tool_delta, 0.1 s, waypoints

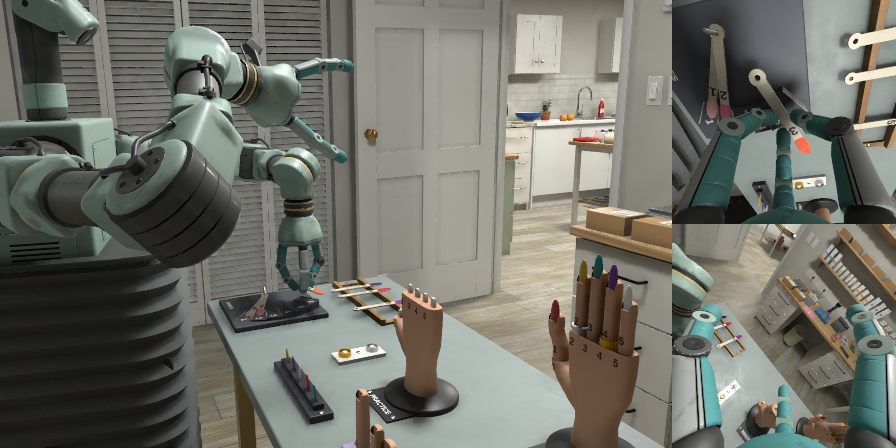R -22 23 914, 64 29 71, 76 -13 -64, 142, tips 0 -82 147, 71 41 147, -71 41 147. L -80 376 1138, 1 100 0, 75 -1 66, 16, tips 0 17 147, 13 -8 147, -14 -9 147. Base. Camera 1201, -1 21 98, 100 3 0

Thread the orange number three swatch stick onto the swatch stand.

R500500500500500500500 L563455503501500551485t500497499i500501500m501501500 B500500500
